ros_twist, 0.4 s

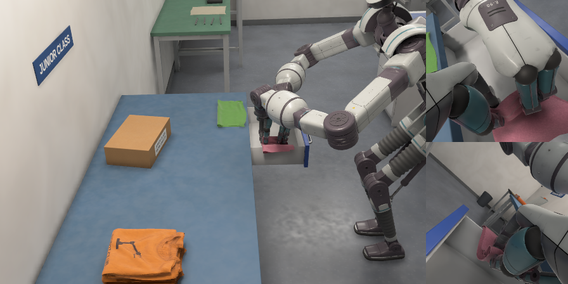R 589 113 760, 18 36 -92, -1 93 36, 0, tips 21 47 153, 29 68 154, 5 63 156. L 668 116 763, -1 33 -94, 0 94 33, 0, tips 21 -46 154, 30 -64 155, 5 -60 154. Base. Camera 835 2038 1892, 4 -86 -51, -100 -2 -4

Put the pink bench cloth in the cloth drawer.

right_twist: {linear: {x: 0.002, y: -0.038, z: -0.065}, angular: {x: 0.00, y: 0.00, z: 0.00}}
right_gripper: {position: 0.000}
right_thumb: {thumb_x: 0.000, thumb_y: 0.000, thumb_z: 0.000}
right_index: {index_x: 0.000, index_y: 0.000, index_z: 0.000}
right_middle: {middle_x: 0.000, middle_y: 0.000, middle_z: 0.000}
left_twist: {linear: {x: 0.000, y: -0.038, z: -0.065}, angular: {x: 0.00, y: 0.00, z: 0.00}}
left_gripper: {position: 0.001}
left_thumb: {thumb_x: 0.000, thumb_y: 0.000, thumb_z: 0.000}
left_index: {index_x: 0.000, index_y: 0.000, index_z: 0.000}
left_middle: {middle_x: 0.000, middle_y: 0.000, middle_z: 0.000}
cmd_vel: {linear: {x: 0.000, y: 0.000}, angular: {z: 0.000}}
